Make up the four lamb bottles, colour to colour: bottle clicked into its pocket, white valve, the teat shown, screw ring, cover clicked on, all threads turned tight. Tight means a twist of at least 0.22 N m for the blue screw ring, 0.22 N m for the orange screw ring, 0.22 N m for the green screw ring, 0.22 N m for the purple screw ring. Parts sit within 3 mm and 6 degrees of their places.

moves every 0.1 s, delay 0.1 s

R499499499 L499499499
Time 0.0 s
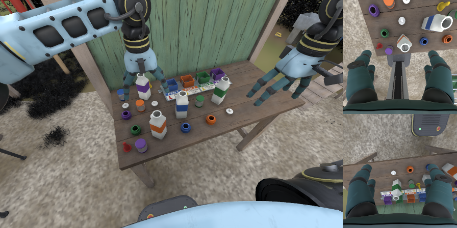C552 R577568325500600500403500475111t519434631i519566631m481566631r481434631e614515258 L478571333500600500597500525111t519566631i519434631m481434631r481566631e421528283

R499496499 L499496499
R499489498e500491501 L499490499e501491500
R499481498e500482501 L499481498e501482500
R499474498e500475501 L499474498e501475500
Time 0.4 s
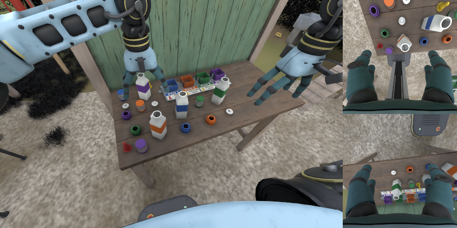C552 R577567325500600499403500475111t519434631i519566631m481566631r481434631e614515258 L478570333500600500597500525111t519566631i519434631m481434631r481566631e421528283

R499474498e500474501 L499474498e501474501
R500478499e500477501 L499479498e500478501
L500488499
hold
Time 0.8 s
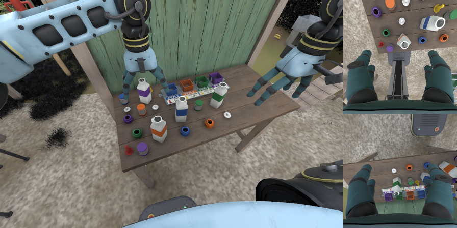C552 R577568325500600500403500475111t519434631i519566631m481566631r481434631e614515258 L478571333500600500597500525111t519566631i519434631m481434631r481566631e421528283

hold
hold
hold
B501498501
R499499498 B502493502
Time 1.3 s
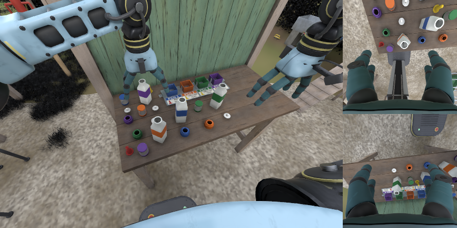C552 R577568325500600499403500475111t519434631i519566631m481566631r481434631e615515258 L478571333500600500597500525111t519566631i519434631m481434631r481566631e421528284

B505486505
B507479507
B510472509
B512465511
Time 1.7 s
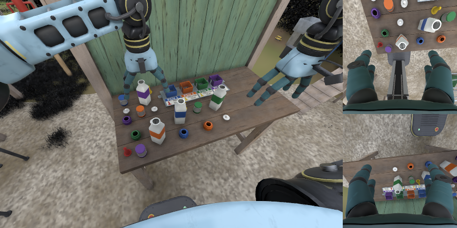C552 R577568325500600500403500475111t519434631i519566631m481566631r481434631e615515259 L479571333500600500597500525111t519566631i519434631m481434631r481566631e422528284

L501499499 B514459514
B515455516
B517451517
B519447518
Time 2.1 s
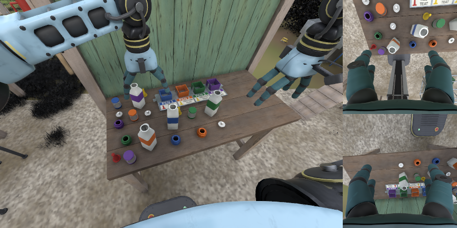C552 R577568325500600500403500475111t519434631i519566631m481566631r481434631e615515259 L478571333500600500597500525111t519566631i519434631m481434631r481566631e421528284

B520443519
B521441520
B521439521
B522438521
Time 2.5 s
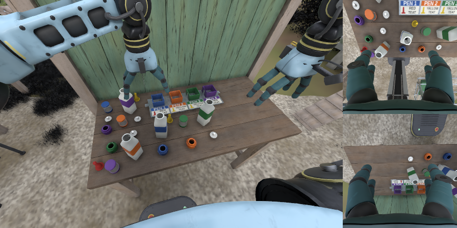C552 R577568325500600499403500475111t519434631i519566631m481566631r481434631e615515259 L478571333500600500597500525111t519566631i519434631m481434631r481566631e421528284

B522438521
B521440520
B520442520
B520444519
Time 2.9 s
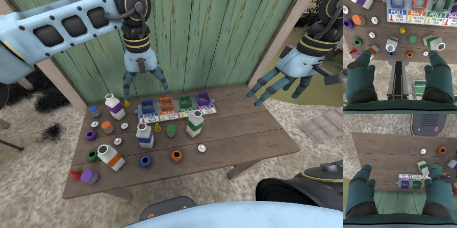C552 R577568325500600499403500475111t519434631i519566631m481566631r481434631e614515258 L478571333500600500597500525111t519566631i519434631m481434631r481566631e421528283

B519447518
B517451517
B515455515
B514460513
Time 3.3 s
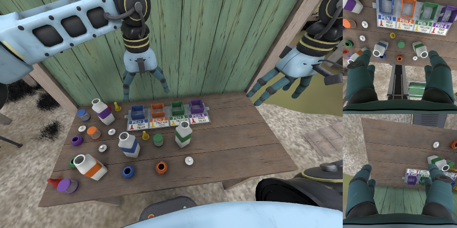C552 R577568325500600499403500475111t519434631i519566631m481566631r481434631e616514260 L478571333500600500597500525111t519566631i519434631m481434631r481566631e422528284

B512467511
B509473509
B507480507
B505487505
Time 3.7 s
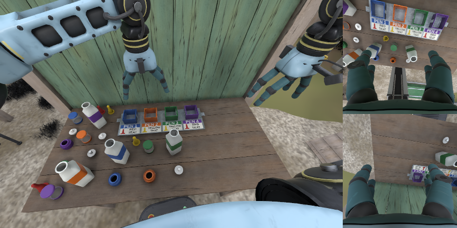C552 R576568325500600499403500475111t519434631i519566631m481566631r481434631e614514258 L478571333500600500597500525111t519566631i519434631m481434631r481566631e421528283

B502494502
hold
hold
hold
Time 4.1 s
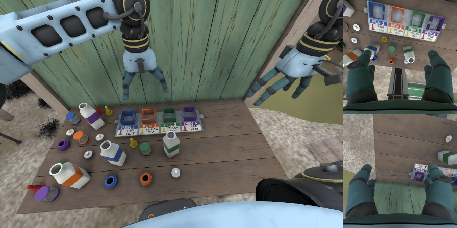C552 R577568325500600499403500475111t519434631i519566631m481566631r481434631e614514258 L478571333500600500597500525111t519566631i519434631m481434631r481566631e420528283

hold
hold
hold
hold
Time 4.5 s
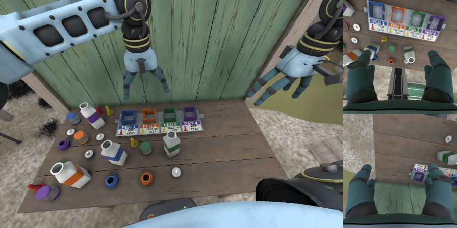C552 R577568325500600499403500475111t519434631i519566631m481566631r481434631e614515258 L478571333500600500597500525111t519566631i519434631m481434631r481566631e421528283

hold
L492505493500501500500t500492500i500508500m500508500r500492500
L483511487501503500500t500488500i500512500m500512500r500488500
L471519478501506500500t500489500i500511500m500511500r500488500
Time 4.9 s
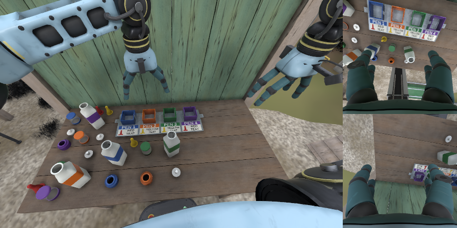C552 R577568325500600500403500475111t519434631i519566631m481566631r481434631e614515258 L478571333500600500597500525111t519564631i519436631m481436631r481564631e420528283

L461525471500510500500t500489500i500511500m500511500r500489500
L454530465499514500500t500489500i500511500m500511500r500489500
L450533461499517500500t500490500i500511500m500511500r500489500
L448535460499519500500t500496500
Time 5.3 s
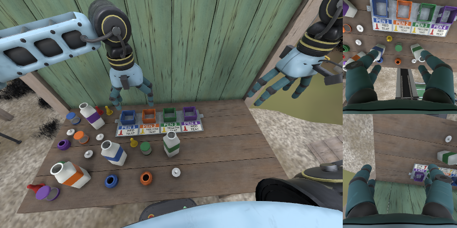C552 R577568325500600499403500475111t519434631i519566631m481566631r481434631e614515258 L467579324500600501599500515082t519548631i519450631m481450631r481550631e406532278

L448536459499519500500t500480498i500531496m500531496r500469496
L449535461499518500500t500494500i500509500m500509500r500491500
L453534463499516500500t500503500i500495500m500495500r500505500
L461532469499513501500
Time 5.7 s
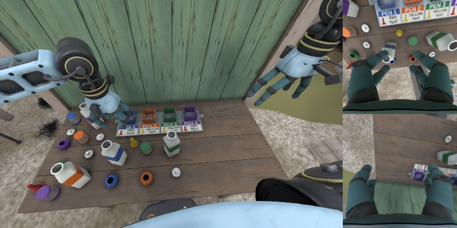C552 R577568325500600499403500475111t519434631i519566631m481566631r481434631e615515258 L448592310501600501600500491048t519534631i519470631m481470631r481530631e386541260

L470531476499509501500i500491500m500491500e479512469
L482527485
L491522492
L497514497500501500500
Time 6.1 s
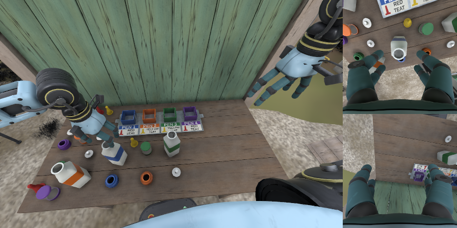C552 R577568325500600499403500475111t519434631i519566631m481566631r481434631e615515259 L439601303500600500598500482067t519542631i519459631m481459631r481541631e381544253

hold
hold
hold
hold
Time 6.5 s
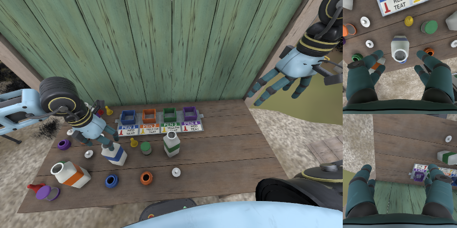C552 R577568325500600499403500475111t519434631i519566631m481566631r481434631e615515258 L438605302500600500598500481067t519542631i519458631m481458631r481542631e380546252

hold
hold
L499499498
hold
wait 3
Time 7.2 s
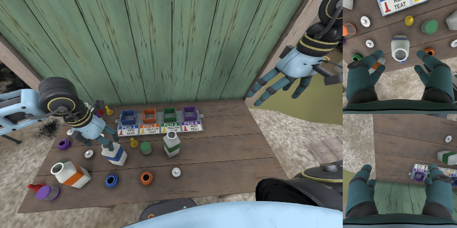C552 R577568325500600499403500475111t519434631i519566631m481566631r481434631e615515259 L438605302500600500598500481067t519542631i519458631m481458631r481542631e380546252

L500512499
L501525500
L501538500
L500544500500499500500
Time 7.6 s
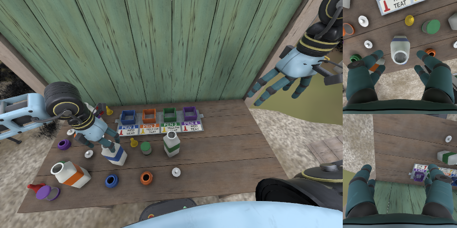C552 R577568325500600500403500475111t519434631i519566631m481566631r481434631e615515259 L438610302500600500598500481067t519542631i519458631m481458631r481542631e380547252

L500541499
L500533498
L500520498
hold
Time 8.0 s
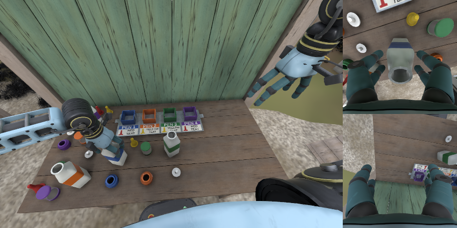C552 R577568325500600499403500475111t519434631i519566631m481566631r481434631e615515258 L439623302500600499598500482067t519542631i519458631m481458631r481542631e381552254

hold
hold
hold
Lt500489500i500511500m500511500r500489500
hold
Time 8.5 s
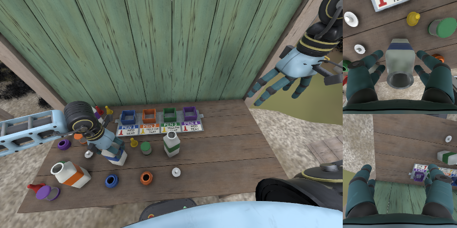C552 R577568325500600499403500475111t519434631i519566631m481566631r481434631e615515258 L439624302500600500598500482067t519541631i519459631m481459631r481542631e381553254

Lt500488500i500511500m500511500r500489500
Lt500497499i500505499m500505499r500495499
Lt500488497i500520496m500519496r500481496
Lt500479494i500533490m500533490r500468490
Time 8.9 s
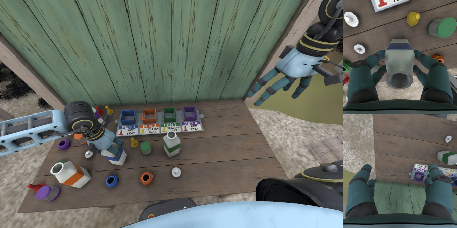C552 R577568325500600499403500475111t519434631i519566631m481566631r481434631e615515258 L439624302500600500598500482052t519533631i519465631m481465631r481534631e381553254

L500494499t500477493i500537487m500536487r500465487
L500484500m500536487r500466488
L500473505500499500500
L500464513500497500500e503484505
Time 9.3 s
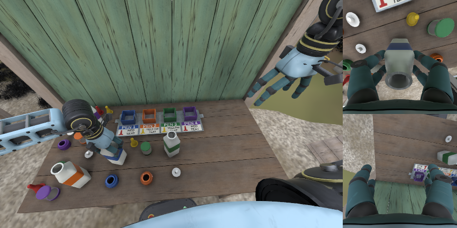C552 R577568325500600499403500475111t519434631i519566631m481566631r481434631e615515258 L439621302500600500598500482049t519532630i519466631m481466631r481532631e381553254

L500462525500495500500
L501464537500493500500
L501470550500492500500
L502478561500490500500
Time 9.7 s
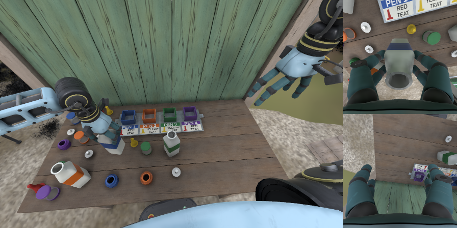C552 R577568325500600500403500475111t519434631i519566631m481566631r481434631e615515259 L439609312500600500599500488049t519532630i519466631m481466631r481532631e383548257

L502485569501490500500
L502491572501489500500
L502494571501490500500
L501497566502490501500
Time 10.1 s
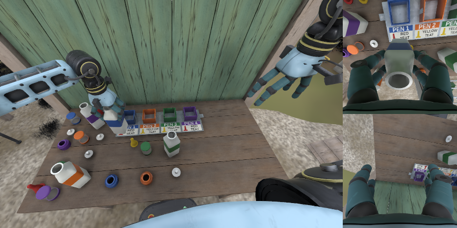C552 R577568325500600500403500475111t519434631i519566631m481566631r481434631e615515258 L439604335501600499600499500049t519532630i519466631m481466631r481532631e393546270

L501500558502492501500
L500503547502494501500
L500508534
L499513520
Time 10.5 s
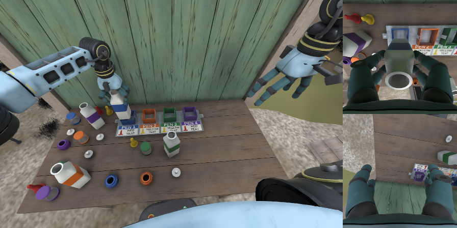C552 R577568325500600500403500475111t519434631i519566631m481566631r481434631e614515258 L439604354500600498600500508049t519532630i519466631m481466631r481532631e409547282

L499513509
hold
L499504500
hold
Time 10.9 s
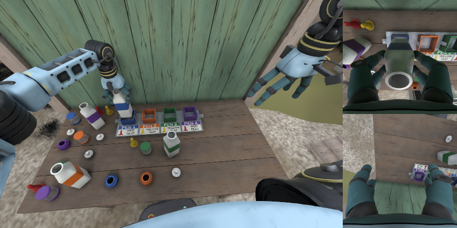C552 R577568325500600500403500475111t519434631i519566631m481566631r481434631e615515258 L439608358500600500600500509049t519532630i519466631m481466631r481532631e415549285

hold
hold
L499503498
L499507498
L499511498
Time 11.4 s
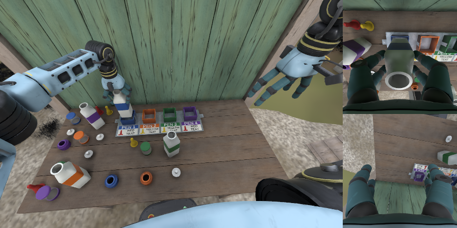C552 R577568325500600499403500475111t519434631i519566631m481566631r481434631e614515258 L439609358500600500600500509049t519532630i519466631m481466631r481532631e415549285

L499513498
L499517498
L500520498
L500522499
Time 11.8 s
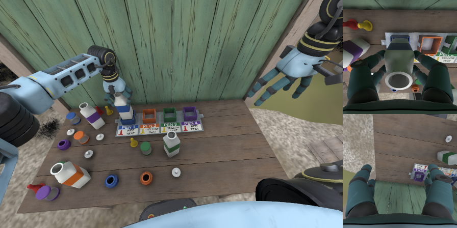C552 R577568325500600499403500475111t519434631i519566631m481566631r481434631e615515258 L439613358500600500600500509049t519532630i519466631m481466631r481532631e415552285

L500522499
L499522499
L499522498
L499519498
